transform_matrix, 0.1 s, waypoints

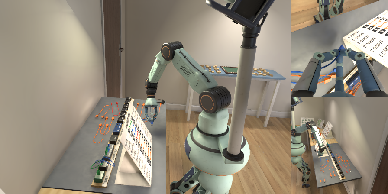R 309 -282 94, -9 54 -84, 80 54 26, 3, tips 0 -10 147, 9 5 146, -8 5 147. Base. Camera 271 1013 843, 6 -91 -41, -100 -8 4
matrix: -0.594 0.800 -0.089 0.309 0.646 0.540 0.539 -0.282 0.479 0.263 -0.837 0.094; gripper: 0.003; thumb: 0.000 -0.010 0.147; index: 0.009 0.005 0.146; middle: -0.008 0.005 0.147
base: 0.000 0.000 0.000

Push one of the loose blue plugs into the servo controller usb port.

matrix: -0.594 0.800 -0.089 0.309 0.646 0.540 0.540 -0.281 0.480 0.263 -0.837 0.093; gripper: 0.000; thumb: 0.000 -0.004 0.144; index: 0.004 0.002 0.143; middle: 0.000 0.000 0.143
base: 0.005 -0.003 0.000
